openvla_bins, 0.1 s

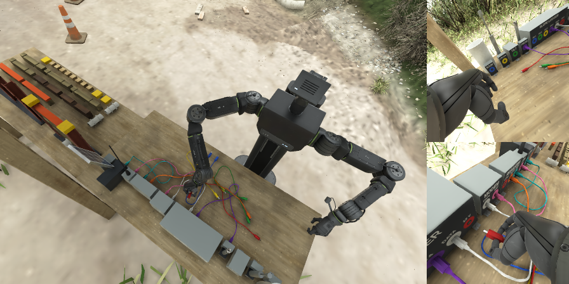R -124 294 1114, 7 87 50, -87 -20 46, 3, tips 16 28 90, 15 49 91, 6 38 53, -9 36 47, -18 35 43. L 468 408 988, -29 35 89, 63 -63 45, 15, tips 14 -20 90, 14 -59 91, 5 -36 62, -8 -34 55, -18 -33 50. Base. Camera 1182, 9 -52 -85

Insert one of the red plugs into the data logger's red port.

125 133 130 129 131 131 0 128 128 128 128 128 128 128 128 128 128 128 128 128 128 128 128 128 128 128 128 128 49 128 128 128 128 128 128 128 128 128 128 128 128 128 128 128 128 128 128
